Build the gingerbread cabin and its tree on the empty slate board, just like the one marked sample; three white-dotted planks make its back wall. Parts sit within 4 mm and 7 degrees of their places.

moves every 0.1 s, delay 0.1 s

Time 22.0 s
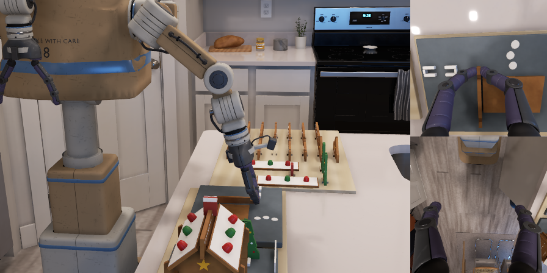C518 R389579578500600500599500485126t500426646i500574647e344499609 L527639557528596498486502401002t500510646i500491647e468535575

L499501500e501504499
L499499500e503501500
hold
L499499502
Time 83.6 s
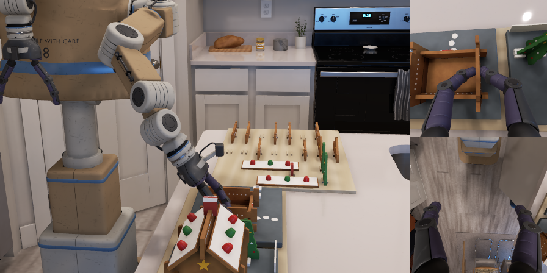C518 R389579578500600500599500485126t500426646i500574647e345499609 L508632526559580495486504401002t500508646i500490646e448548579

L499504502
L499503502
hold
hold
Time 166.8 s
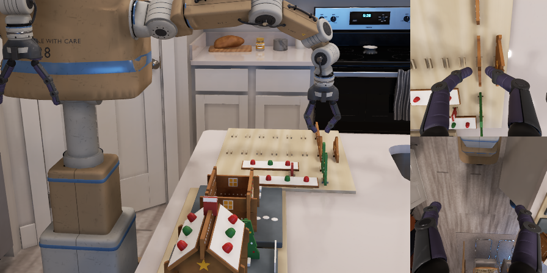C518 R389579578500600500599500485126t500426646i500574647e344499609 L589627658502599514599500485022t500519646i500481647e540531631

L499517500
L499515500
L499511501
L499505501500500499500
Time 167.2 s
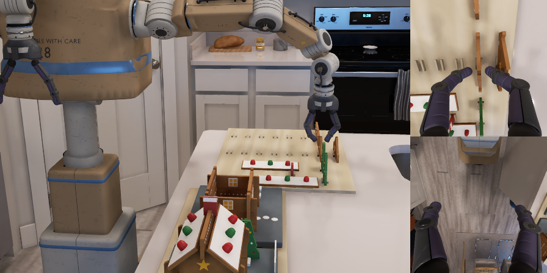C518 R389579578500600500599500485126t500426646i500574647e344499609 L589635657502599513599500484022t500519646i500481647e540535634

hold
hold
Lt500495500i500505500
hold
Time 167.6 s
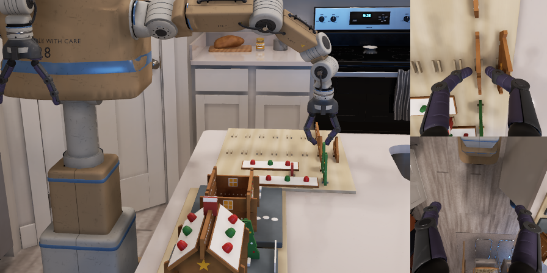C518 R389579578500600500599500485126t500426646i500574647e344499609 L589637657502599513599500484022t500519646i500481647e540535634

Lt500495500i500505500
Lt500495500i500505500
Lt500495500i500505500
Lt500495500i500505500
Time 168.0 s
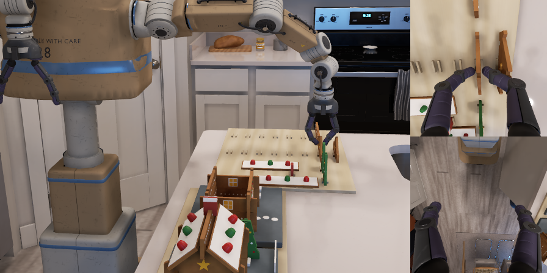C518 R389579578500600500599500485126t500426646i500574647e344499609 L589637657502599513599500484010t500513646i500487647e540535634

Lt500495500i500506500
Lt500498499i500504498
Lt500495497i500508496
Lt500492495i500513493
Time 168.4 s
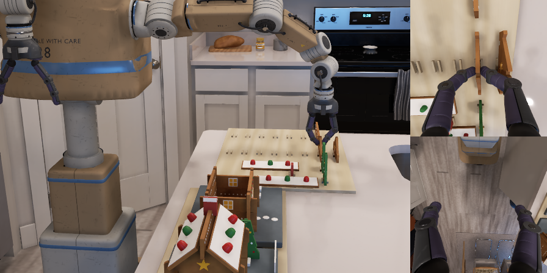C518 R389579578500600500599500485126t500426646i500574647e344499609 L589637657502599513599500484004t500510647i500490648e540535634

hold
L498494501t500491496i500513494
L498489501i500512495
L499485502
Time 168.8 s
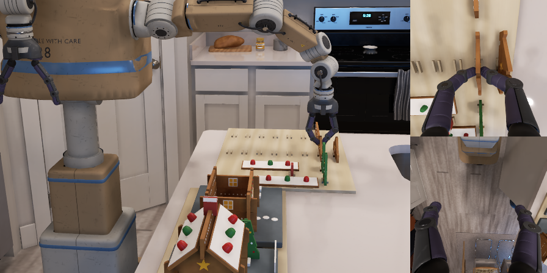C518 R389579578500600500599500485126t500426646i500574647e344499609 L589637657502599513599500484002t500509645i500491646e540535633

L499484501t500492497
L499486501
L499488501
L499492501
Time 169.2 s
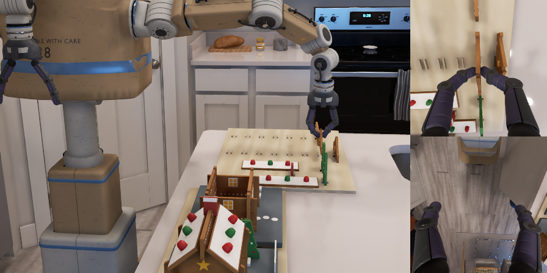C518 R389579578500600500599500485126t500426646i500574647e344499609 L589630657503599513599500484002t500509646i500491646e540532632

hold
hold
hold
hold
hold
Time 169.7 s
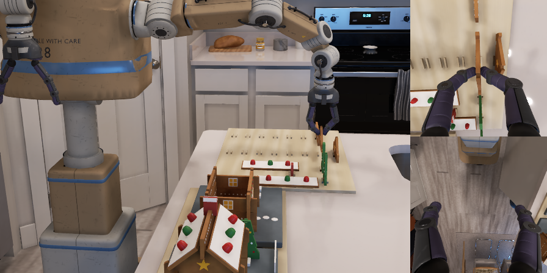C518 R389579578500600500599500485126t500426646i500574647e344499609 L589629657502599513599500484002t500509646i500491646e540531631

L498499501
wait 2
L495491497500502500500
L490484490500505500500
L481481480500510500500
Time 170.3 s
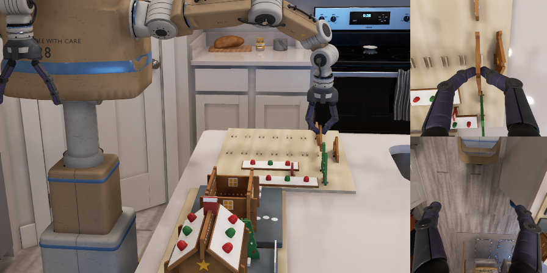C518 R389579578500600500599500485126t500426646i500574647e344499609 L588627655503599513598500482002t500509646i500491646e539530630

L472480469500515500500
L463480458500520501500
L455481449500524501500
L452483446501526501500
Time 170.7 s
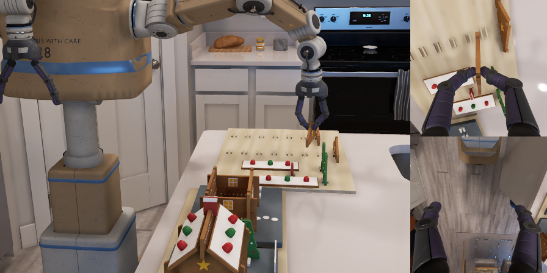C518 R389579578500600500599500485126t500426646i500574647e344499609 L578620642506599512592499462002t500509646i500491646e530520613

L453484446501526502500
L452485445500526502500e448484466
L452487445500526501500e446486472
L452488445500527501500
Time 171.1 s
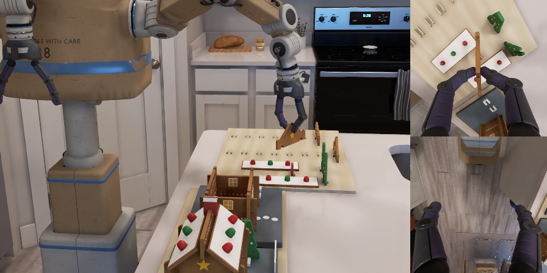C518 R389579578500600500599500485126t500426646i500574647e344499609 L556613613511599510567500425002t500509646i500491646e508512593

L452488445500527502500
L453489446501526501500
L453489446501526501500
L453490446500526501500
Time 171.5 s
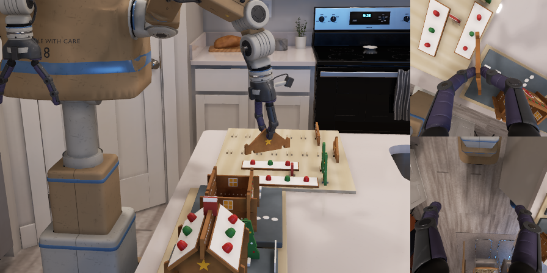C518 R389579578500600500599500485126t500426646i500574647e344499609 L536608587513599506531502405002t500509646i500491646e483509583

L455491447499525501500e462498501
L461493456500522501500e473499502
L468494464500518500500
L477496473499513500500
